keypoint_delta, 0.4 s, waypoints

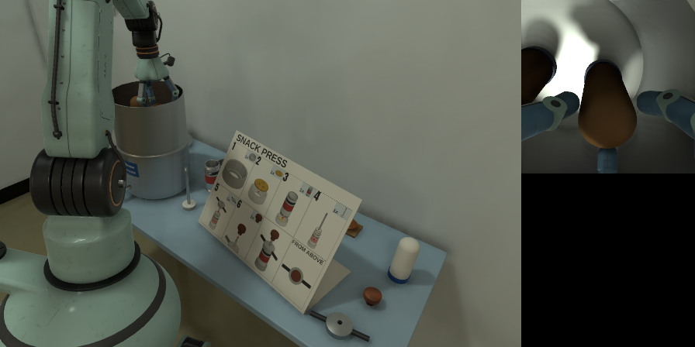R -288 436 979, 6 100 -3, 56 -6 -82, 54, tips 0 -35 146, 30 17 147, -30 17 146. Base. Camera 727, 2 56 83, 100 -4 0

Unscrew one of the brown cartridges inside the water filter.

R500506501526499485473502512t500510500i492495500m508495500 B500500500
